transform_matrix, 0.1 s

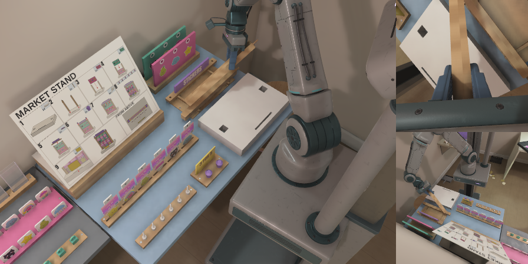R 438 -233 181, -14 32 -94, 69 -64 -32, 23. Base. Camera -18 664 1218, 31 -47 -83, -83 -56 1
matrix: 0.706 0.694 -0.140 0.438 0.696 -0.643 0.320 -0.233 0.132 -0.323 -0.937 0.181; gripper: 0.023
base: 0.000 0.000 0.000

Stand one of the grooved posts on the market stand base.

matrix: 0.782 0.585 -0.214 0.423 0.623 -0.738 0.259 -0.214 -0.007 -0.336 -0.942 0.205; gripper: 0.000
